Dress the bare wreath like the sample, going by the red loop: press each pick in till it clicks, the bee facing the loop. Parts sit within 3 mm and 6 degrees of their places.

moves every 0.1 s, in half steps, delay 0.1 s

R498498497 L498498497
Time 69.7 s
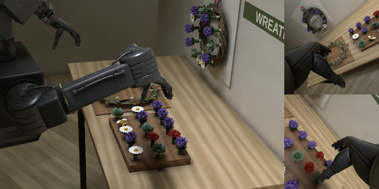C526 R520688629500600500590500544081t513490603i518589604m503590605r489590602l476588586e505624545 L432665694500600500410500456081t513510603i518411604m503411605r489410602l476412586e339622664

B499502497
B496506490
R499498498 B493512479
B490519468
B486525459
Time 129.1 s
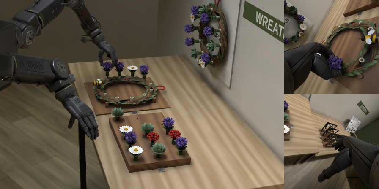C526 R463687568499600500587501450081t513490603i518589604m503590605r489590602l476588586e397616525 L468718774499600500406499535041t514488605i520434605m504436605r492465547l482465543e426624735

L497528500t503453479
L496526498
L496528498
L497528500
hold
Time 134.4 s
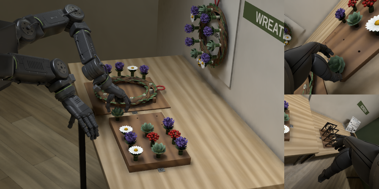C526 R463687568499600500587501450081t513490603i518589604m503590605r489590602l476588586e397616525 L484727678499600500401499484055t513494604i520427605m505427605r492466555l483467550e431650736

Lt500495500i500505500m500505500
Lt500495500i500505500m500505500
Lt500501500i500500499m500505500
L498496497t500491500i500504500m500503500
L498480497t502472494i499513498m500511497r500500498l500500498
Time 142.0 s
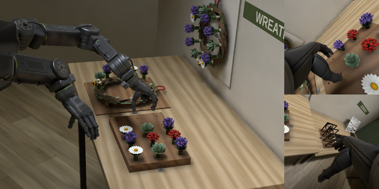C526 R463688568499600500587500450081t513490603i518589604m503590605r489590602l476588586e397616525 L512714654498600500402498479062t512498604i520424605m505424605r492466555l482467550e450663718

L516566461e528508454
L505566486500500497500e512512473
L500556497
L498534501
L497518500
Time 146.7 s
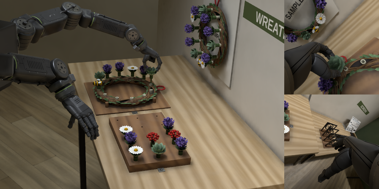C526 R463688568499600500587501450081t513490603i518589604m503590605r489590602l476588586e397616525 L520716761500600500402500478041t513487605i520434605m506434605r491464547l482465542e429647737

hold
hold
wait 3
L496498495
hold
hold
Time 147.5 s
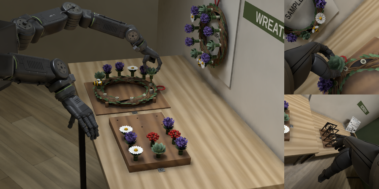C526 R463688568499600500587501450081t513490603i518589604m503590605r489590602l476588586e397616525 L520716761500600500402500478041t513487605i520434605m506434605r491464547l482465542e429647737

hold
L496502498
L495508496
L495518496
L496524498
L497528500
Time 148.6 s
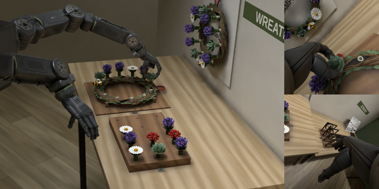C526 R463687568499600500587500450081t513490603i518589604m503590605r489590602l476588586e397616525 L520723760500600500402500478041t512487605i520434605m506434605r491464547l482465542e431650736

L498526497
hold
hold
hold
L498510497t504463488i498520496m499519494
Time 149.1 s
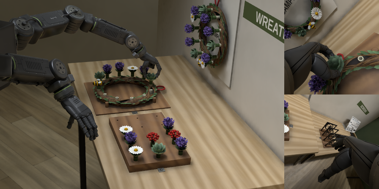C526 R462688568500600500587500450081t513490603i518589604m503590605r489590602l476588586e397616525 L520724760501600500403501478041t512487604i520434605m506434605r491464547l482465542e433651735

L498496497t501487498i499507499m500507499
L498494497t500501500i500499500m501500500
L496492498t500501500i500499500m501499500
L495478496t500501500i500498500m500498500
L495460496t500501500i500498500m500498500
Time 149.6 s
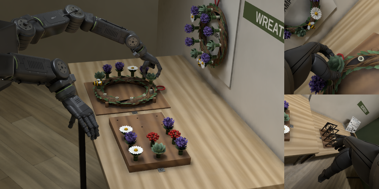C526 R463688569499600500587501450081t513490603i518589604m503590605r489590602l476588586e397616525 L520723760499600500402499478046t512490604i520432605m506432605r491464547l482465542e432650736

L496440495t500505499i500495500m500495500r500501501l500501501
L498428487t501510499i500490500m500490500r500502503l500501503
L501432462500502500500t501508500r500501505l501503504
L507440430t501504501i500496500m500496500l501501504
L510454397500504500500t500500501i500502500m500501500r500500502
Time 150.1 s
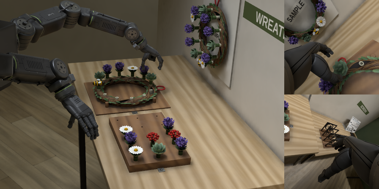C526 R463687568499600500587500450081t513490603i518589604m503590605r489590602l476588586e397616525 L520712757500600500402500479065t513499604i520422605m506422605r492466551l482467546e428646738

L514466375500504500500r500499503l500500501
L515476364499506498500t500499500l500500501
L516482358499506498500r500500502l500500501
L516488355499506498500l500500501
L516492355500508500500r500500501l500500501
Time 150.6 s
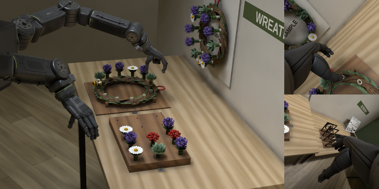C526 R463687568499600500587501450081t513490603i518589604m503590605r489590602l476588586e397616525 L524706732500600500402500482062t513498605i520424605m506423605r492465554l482467548e428645738

L516494355500508500500r500500501l500500501
L516498355500508500500l500500501
L516498355499508498500r500501501
L516500355499508498500l501500501e562526453
L515500354
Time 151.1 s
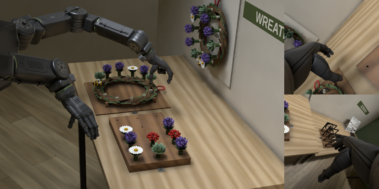C526 R463687568499600500587500450081t513490603i518589604m503590605r489590602l476588586e397616525 L528706703500600500401500487062t513498605i520424605m506423605r492466555l482467549e436650733

L516502355500506500500
L516504355500508500500
L515508356
L515514356500506500500
L514522362499506498500
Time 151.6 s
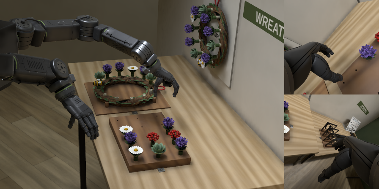C526 R463688568499600500587500450081t513490603i518589604m503590605r489590602l476588586e397615525 L532707674500600500400500492062t513498605i520424605m506423605r492466556l482467550e449655721

L511532382
L508542407
L503556440500502500500
L500568470e512526466
L499568488e504520479
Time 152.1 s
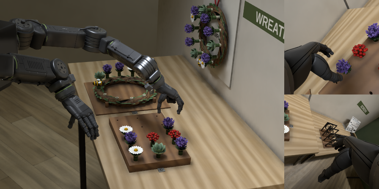C526 R463688568499600500587500450081t513490603i518589604m503590605r489590602l476588586e397615525 L535716654499600500400499494062t513498605i520424605m506423605r492466556l482467550e458662707

L496554495
L496534498
hold
hold
L497500500
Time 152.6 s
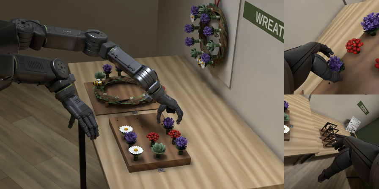C526 R463687568499600500587500450081t513490603i518589604m503590605r489590602l476588586e397615525 L535725653499600500400499494062t513498605i520424605m506423605r492466556l482467550e458665704

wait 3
L497500500t500498500i500503500m500503500
L498502501t500495500i500505500m500505500
Li500505500m500505500
Lt500496500i500505500m500505500
Lt500496500i500505500m500505500
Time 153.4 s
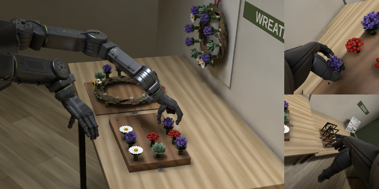C526 R463688568499600500587501450081t513490603i518589604m503590605r489590602l476588586e397615525 L535725653499600500400499494054t513494605i520429605m506428605r492466556l482467550e458665704

Lt500496500i500505500m500505500
Lt500496500i500505500m500505500
L496494498t500501500i499500500m500505500
L497482500t500491500i499504500m500504499
L497464500t502472494i499513498m499512496r500500498l500500498
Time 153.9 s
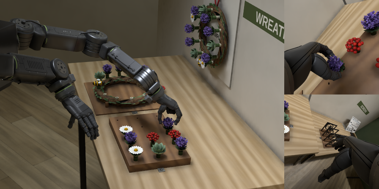C526 R463688568499600500587501450081t513490603i518589604m503590605r489590602l476588586e397615525 L535725653499600500400500494046t513492605i520434605m506434606r492466556l482467550e458665704

L497446502t504456485i498522495m499519493
L496432508t505453480i498524493m499522491r500500497l500500498
L491430532t505453480i497527492m499525491l500500498
L487436560r500500498
L483448590i497528492r500500498l501500498
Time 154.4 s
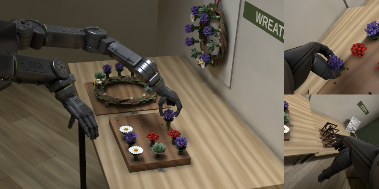C526 R463688568499600500587501450081t513490603i518589604m503590605r489590602l476588586e397615525 L535716655500600500400500494041t513488605i520434605m504435605r492467553l482467547e458661707

L480458613t505453479r500500498
L476468625
L476476631r500500498l500500498
L475480634
L475484634
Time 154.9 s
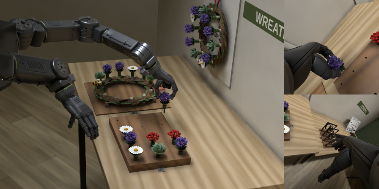C526 R463687569499600500587501450081t513490603i518589604m503590605r489590602l476588586e397615525 L531708676500600500400500494041t513488605i519434605m503436605r492467550l483467545e448655722

L476488635r500499498l500499499
L476490635
L476490635
L475492636
L475496636
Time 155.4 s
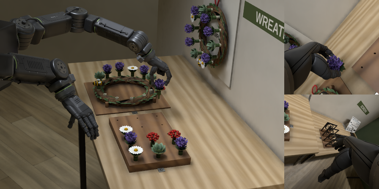C526 R463687568499600500587501450081t513490603i518589604m503590605r489590602l476588586e397616525 L527706704499600500400499494041t513488605i519434605m503436605r492466548l482466543e435649733

L475500634
L475504634
L476512631t504453479m502524491r500499499l500499499
L479520616
L482530596
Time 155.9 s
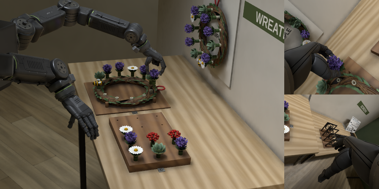C526 R463687568499600500587501450081t513490603i518589604m503590605r489590602l476588586e397616525 L522706731499600500400499494041t512488605i519434605m504435605r492466548l482466543e427644739

L487534562
L491534534i497526492r499499500
L495524514
hold
hold
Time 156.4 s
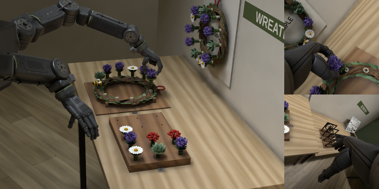C526 R463688568499600500587501450081t513490603i518589604m503590605r489590602l476588586e397616525 L520713744499600500400499494041t509488604i521436605m506435606r491464547l482465542e426644739

Lt509453479
hold
hold
L498504497t510453479
L499512496
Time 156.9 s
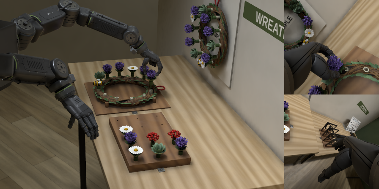C526 R463687568499600500587500450081t513490603i518589604m503590605r489590602l476588586e397616525 L520714744499600500400499494041t509488604i521435605m506435606r491464547l482465542e426644739

L499520496
L499526498
L497530500
L496530498
L496530498
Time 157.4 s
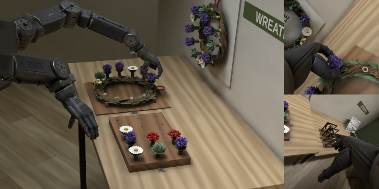C526 R463688568499600500587501450081t513490603i518589604m503590605r489590602l476588586e397616525 L520717744499600500400499494041t512489605i521435605m506435606r491464547l482465542e428646738

L498526497
L498524497
L498526497
L498526497
Lt506453479m498524490
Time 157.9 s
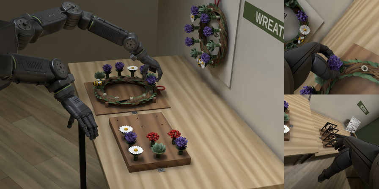C526 R462687568500600500587500450081t513490603i518589604m503590605r489590602l476588586e397616525 L520721744500600500400500494041t512489604i521435605m506435605r491464547l482465542e430647737

hold
hold
hold
L496510498t503473494i499513497m501513496
L496496498t501500500i501500500m501500500
L496494498t500501500i500499500m500499500
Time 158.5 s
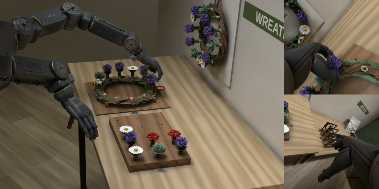C526 R462688568500600500587500450081t513490603i518589604m503590605r489590602l476588586e397616525 L520721744500600500400500494041t510489604i520435605m504436605r491464547l482465542e430648737

L496492498t500501500i500499500
L496478498t500501500i500498500m500499500
L495458496t500501500i500497500m500498500
L496436495t501507499i500492500m500491500r500500502l500501503
L497424492t502508500i500490500m501487500r500501503
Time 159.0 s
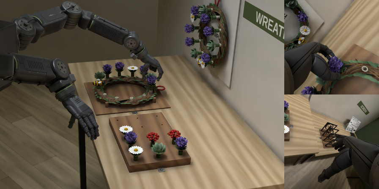C526 R463687568499600500587501450081t513490603i518589604m503590605r489590602l476588586e397616525 L520719744499600500400499494048t510492604i520432605m504433605r491464547l482465542e428646738

L503428470t502505500i500493500m501492500r500502506l500502505
L508438444500502500500i500498500m501498500l500501502
L514454409t501499501m500502500r500500503l500500501
L520464383499504498500r500500502l501500501
L522476366499504498500
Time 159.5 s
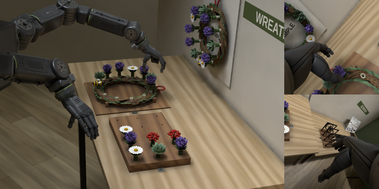C526 R463687569499600500587500450081t513490603i518589604m503590605r489590602l476588586e397616525 L522706736499600500400499495063t512499604i520424605m505423605r491466553l481467547e426643739

L523484360499504498500t500499500r500500502
L523492358500506500500l500500501
L523496358500506500500l500500501
L523498358500506500500l500500501e560530457
L523500358499506498500l500500501e566526451
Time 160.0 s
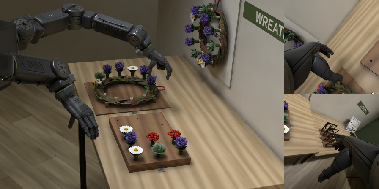C526 R463687568499600500587500450081t513490603i518589604m503590605r489590602l476588586e397616525 L527704709499600500400499498062t513498605i520424605m505424605r491466555l482467548e434648734

L523500358499506498500
L522500356499506498500
L522500356500506500500l501500501
L522502356500506500500
L523502358500506500500
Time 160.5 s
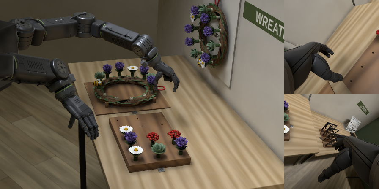C526 R463687568499600500587500450081t513490603i518589604m503590605r489590602l476588586e397616525 L533704680499600500400499502062t513498605i520424605m505424605r491466556l482467550e447653724

L523504358500506500500
L523504358500506497500
L520506357500506497500
L520508357499506498500
L520512357
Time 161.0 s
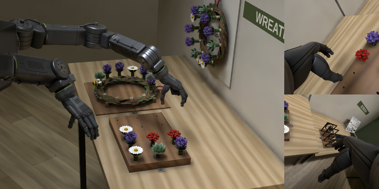C526 R463687568499600500587500450081t513490603i518589604m503590605r489590602l476588586e397616525 L539705652499600500400499506062t513498605i520424605m505424605r491466556l482467550e459659705

L522518359500504500500
L521526364e528510367
L518534384500504497500
L512544409
L507558442
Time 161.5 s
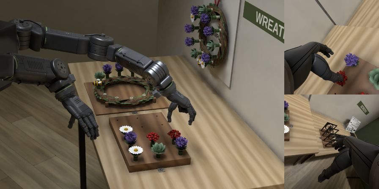C526 R463688568499600500587500450081t513490603i518589604m503590605r489590602l476588586e397615525 L544710624499600500400499509062t513498605i520424605m505424605r491466556l482467550e467662680

L501572472
L500568490
L498556497
L497534500
L496516501500500500500
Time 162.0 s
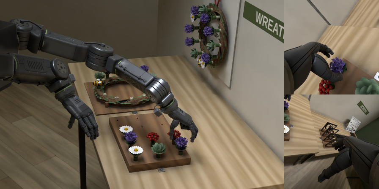C526 R463687568499600500587500450081t513490603i518589604m503590605r489590602l476588586e397615525 L545722617500600500400500510062t513498605i520424605m505424605r491466556l482467550e466667670

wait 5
L497498502
hold
hold
hold
L497500502t500498500i500503500m500503500
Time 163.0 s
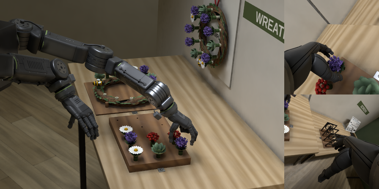C526 R463688568499600500587501450081t513490603i518589604m503590605r489590602l476588586e397615525 L545725617500600500400500510062t513498605i520424605m505424605r491466556l482467550e466668670

L496502501t500496500i500505500m500505500
Lt500496500m500505500
L497500500t500496500i500505500m500505500
Lt500496500i500505500m500505500
Lt500496500i500505500m500505500
Lt500496500i500505500m500505500
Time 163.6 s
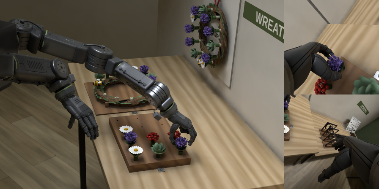C526 R463687568499600500587501450081t513490603i518589604m503590605r489590602l476588586e397615525 L545725617500600500400500510049t513492605i520431605m505431605r491466556l482467550e466668670

L496494501t500501500i500505500m500505500
L496480501t500491499i499504499m500504499
L496460501t502471495i498512498m500511497r500500498l500500498
L495428504t504455484i498519495m500519493
L494402509t505453481i498523494m500522492r500500497
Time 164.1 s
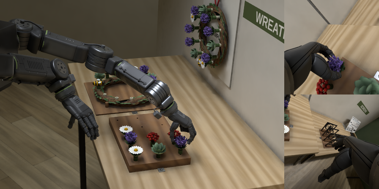C526 R463688568499600500587501450081t513490603i518589604m503590605r489590602l476588586e397615525 L545723617500600500400500510044t513490605i520435605m505435605r491466555l482467550e466667671

L488386531t505453480i497526493m499525491l501500498e509450548
L482386556m499525490r500500498
L473402588r500500498l501500498
L466424608r500500498l500500498
L462448626
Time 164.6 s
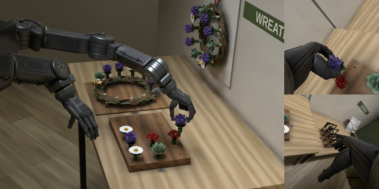C526 R463688568499600500587501450081t513490603i518589604m503590605r489590602l476588586e397615525 L543703624500600500400500510041t513488605i519434605m504435605r492466552l483467547e467659683

L460466633r500500498l500500498
L458482637
L456492638
L456500638t504454479r500499498l500499499
L456506638
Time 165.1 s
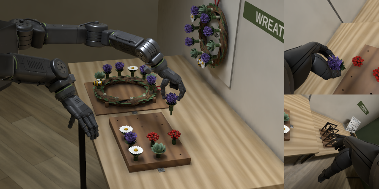C526 R463688568499600500587501450081t513490603i518589604m503590605r489590602l476588586e397615525 L536696650500600500400500510041t513488605i519434605m504435605r492466549l482467544e459656707

L456510638
L458510637
L458512637
L458512637
L458514637
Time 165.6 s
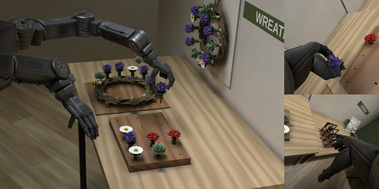C526 R463687568499600500587501450081t513490603i518589604m503590605r489590602l476588586e397615525 L527698678500600500400500510041t513488604i519434605m504435605r492465548l482466543e443652727

L459514636
L459516636t503454480r500499499l500499499
L459520636
L458524634
L460530630e446476525
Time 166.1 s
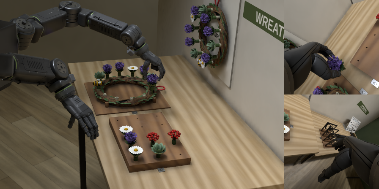C526 R463687568499600500587501450081t513490603i518589604m503590605r489590602l476588586e397616525 L519702706500600500401500510041t512488604i519435605m504435605r492465547l482465543e428644738

L463538618e460488517
L469544598
L478546567
L486540538
L492528516
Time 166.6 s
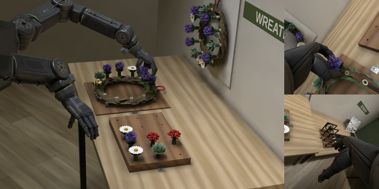C526 R463687569499600500587501450081t513490603i518589604m503590605r489590602l476588586e397616525 L512710728500600499401500510041t512488604i519435605m504434605r492465547l482465542e420641742

hold
hold
hold
hold
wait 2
L498498497
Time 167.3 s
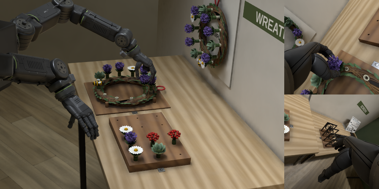C526 R463687568499600500587501450081t513490603i518589604m503590605r489590602l476588586e397616525 L512714730500600500400500510041t512488604i519435605m504434605r492465547l482465542e420641741

hold
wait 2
L499504496
L498510494
L498520494
L496526495
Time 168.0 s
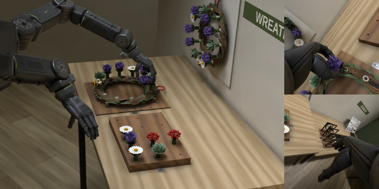C526 R463687568499600500587500450081t513490603i518589604m503590605r489590602l476588586e397616525 L512715730500600500400500510041t512488604i519435605m504434605r492465547l482465542e420642741

L496530498
L496530498
L497528500
L497526500
L497524500
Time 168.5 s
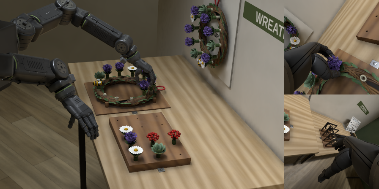C526 R463687568499600500587500450081t513490603i518589604m503590605r489590602l476588586e397616525 L512721729500600500400500510041t511488604i519435605m504435605r492465547l482465542e422643740

L496526498
hold
Lt507453479r500499500
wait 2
L497508500t503474494i499513498m500513497
L497496500t499500500i500501500m500501500r500501500
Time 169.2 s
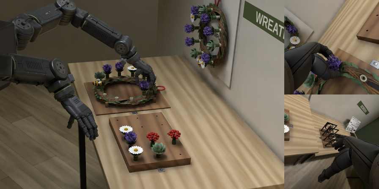C526 R462687568500600500587500450081t513490603i518589604m503590605r489590602l476588586e397616525 L512721729500600500400500509041t510488604i519435605m504434605r492464547l482465542e424644740

L497494500t500501500i500499500m500499500
L496492498500502500500t500501500i500499500m500499500
L496476498t500501500i500498500m500498500
L496458498t500501500i500497500m500498500
L496438498t501508499i500492500m501492500r500500502l500501503
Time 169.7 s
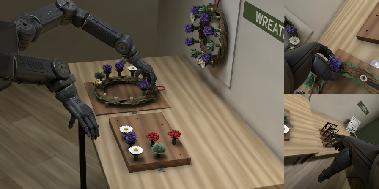C526 R463688569499600500587501450081t513490603i518589604m503590605r489590602l476588586e397616525 L512721729499600500401499510047t510492604i519433605m504432605r492465547l482465542e423643740

L497428492t502508500i500489500m501489500r500501503
L500430470t502505500i501493500m501493500r500502504l501502505
L504440442500502500500i501499500m501499500r500501505l500501502
L506456408500504500500t501499500l500500501
L508470381500506500500r500499503l500500501
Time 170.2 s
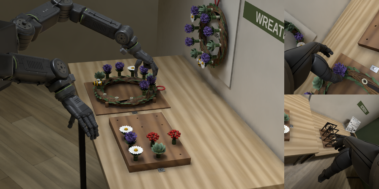C526 R463687568499600500587500450081t513490603i518589604m503590605r489590602l476588586e397616525 L512708726500600500401500511064t512499604i520423606m505423605r492466552l482467547e420640741

L509482366500508500500r500500502
L512490359499508498500
L510496357499510498500l500500501
L510500357499510498500l500500502
L509502356500510500500
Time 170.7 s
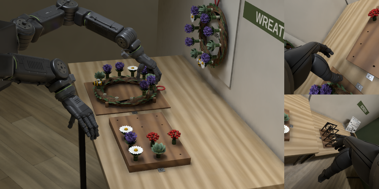C526 R463688568499600500587501450081t513490603i518589604m503590605r489590602l476588586e397616525 L515705703499600500401499515062t513498604i520424606m505424605r492466555l482467548e427644738

L511504354500510500500
L511504354500512500500e577534442
L512506356499512498500e577534432
L510506357499512498500e576534425
L509508356499510498500e573534420
